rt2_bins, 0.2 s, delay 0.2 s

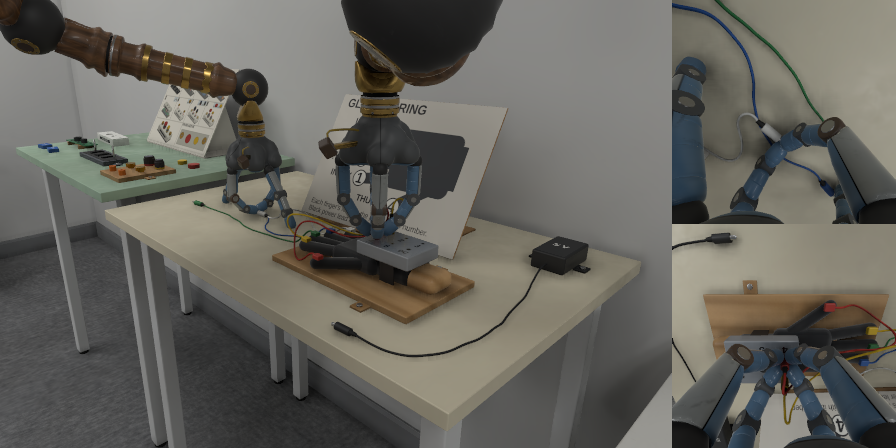R 683 -133 94, 0 0 -100, 71 70 0, 12, tips 0 -14 178, 15 0 179, -1 17 179, -16 0 178. L 737 294 6, 0 0 -100, -100 0 0, 0, tips 0 7 163, 129 0 170, 0 -8 163, -130 0 170. Base. Camera 89 -667 373, 65 69 -33, 73 -69 0

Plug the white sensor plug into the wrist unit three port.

0 128 128 157 133 134 117 188 128 120 128 136 128 128 128 135 128 120 128 128 128 128 130 128 128 128 255 128 128 128 128 128 128 128 128 128 128 128 128 128 128 128
